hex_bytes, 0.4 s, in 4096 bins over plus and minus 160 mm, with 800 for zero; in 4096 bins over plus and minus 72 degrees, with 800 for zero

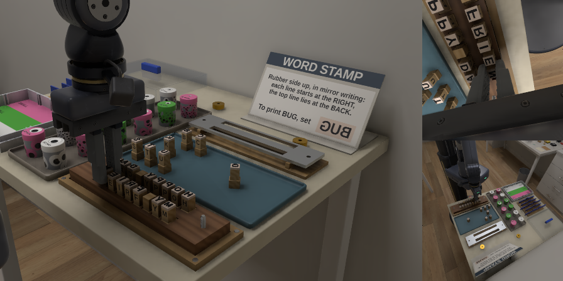R -139 289 533, -1 100 0, -68 -1 -74, 12. Base. Camera 333, 0 41 91, 100 -1 0

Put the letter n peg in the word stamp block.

80380882C800800800EA7800800800
